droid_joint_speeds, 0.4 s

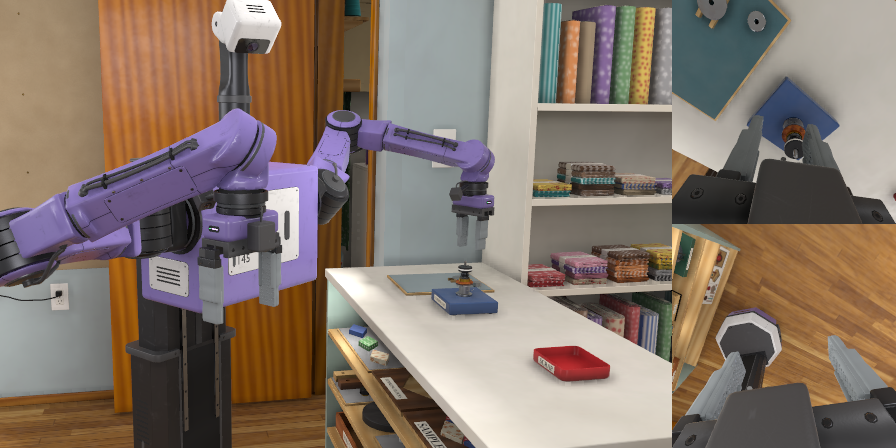R joints 94 77 113 113 40 150 157, 415 -355 232, 0 0 -100, 0 -100 0, 94. L joints 47 132 121 109 -37 -93 88, 260 607 149, 0 0 -100, 98 -21 0, 46. Torso joints 718. Base. Camera 1087 -1041 506, -59 79 -17, 80 61 1

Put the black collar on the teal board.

[0.00, 0.00, 0.00, 0.00, 0.00, 0.00, 0.00, 0.00, 0.20, -0.07, -0.03, 0.29, -0.12, -0.06, -0.49, 0.51, 0.000, 0.000, 0.000, 0.000]
